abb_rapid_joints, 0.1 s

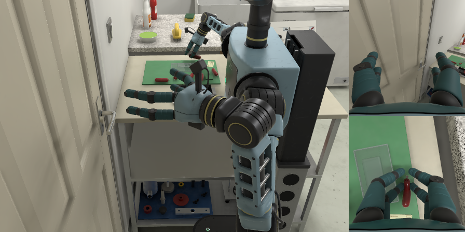R joints -30 62 62 45 76 -77 28, 228 -793 58, 45 -7 -89, -13 -99 1, 6, tips 19 -11 131, 19 11 131, -19 12 131, -19 -12 132. L joints 6 45 69 133 -66 87 -99, 327 336 473, 78 -62 -7, -63 -78 -5, 112, tips 19 66 131, 19 -66 131, -19 -66 131, -19 66 131. Torso joints 736. Base. Camera 271 927 817, 2 -82 -57, -100 -2 -1
T_ROB_R: MoveAbsJ [-29.7,62.2,61.8,44.7,76.4,-77.4,28.2], vmax, fine, tool0;
T_ROB_R: g_MoveTo 6.3;
T_ROB_R: Set_thumb [18.6,-11.4,131.2];
T_ROB_R: Set_index [18.6,11.2,131.1];
T_ROB_R: Set_middle [-18.6,11.8,131.3];
T_ROB_R: Set_ring [-18.6,-11.7,131.8];
T_ROB_L: MoveAbsJ [5.7,44.8,69.1,133.4,-66.2,86.6,-98.6], vmax, fine, tool0;
T_ROB_L: g_MoveTo 111.7;
T_ROB_L: Set_thumb [18.6,66.1,131.0];
T_ROB_L: Set_index [18.6,-66.1,131.0];
T_ROB_L: Set_middle [-18.6,-66.1,131.0];
T_ROB_L: Set_ring [-18.6,66.2,131.0];
Set_torso [735.5];
Set_base [0.0,0.0,0.0];

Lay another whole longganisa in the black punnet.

T_ROB_R: MoveAbsJ [-35.3,58.4,68.5,58.2,73.8,-79.7,40.7], vmax, fine, tool0;
T_ROB_R: g_MoveTo 6.7;
T_ROB_R: Set_thumb [18.6,-10.9,131.3];
T_ROB_R: Set_index [18.6,11.6,131.6];
T_ROB_R: Set_middle [-18.6,6.8,129.3];
T_ROB_R: Set_ring [-18.6,-6.8,129.8];
